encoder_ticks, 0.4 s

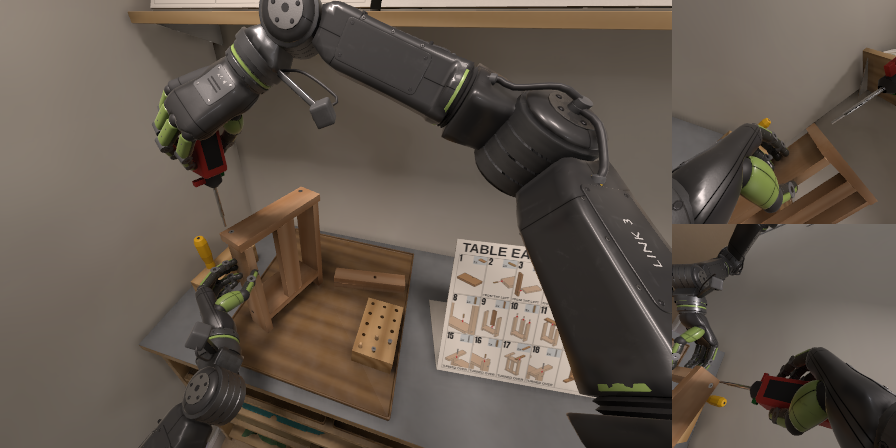R joints 111 16 -81 71 125 -62 -79, 529 89 471, 55 34 -76, -54 84 -2, 36, tips 13 19 125, 24 69 125, 2 71 125, -15 69 122, -28 65 109. L joints 12 22 -43 120 131 55 -26, 515 82 228, 80 -60 0, -60 -80 -2, 38, tips 13 -23 123, 20 -74 126, 3 -76 126, -12 -63 120, -27 -70 109. Torso joints 456. Base. Head -13 38. Camera 108 -18 638, 77 -17 -61, -22 -98 0
3310,2224,1127,2852,3468,1344,1146,36,13,19,125,24,69,125,2,71,125,-15,69,122,-28,65,109,2180,2304,1562,3409,3533,2669,1752,38,13,-23,123,20,-74,126,3,-76,126,-12,-63,120,-27,-70,109,456,0,0,2048,1903,2477

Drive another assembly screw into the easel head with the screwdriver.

3311,2225,1127,2852,3469,1343,1146,21,14,64,108,22,46,118,3,56,120,-14,65,121,-28,63,109,2180,2303,1562,3408,3534,2669,1753,41,13,-20,124,20,-77,126,2,-79,126,-12,-66,120,-27,-73,109,456,0,0,2048,1903,2477
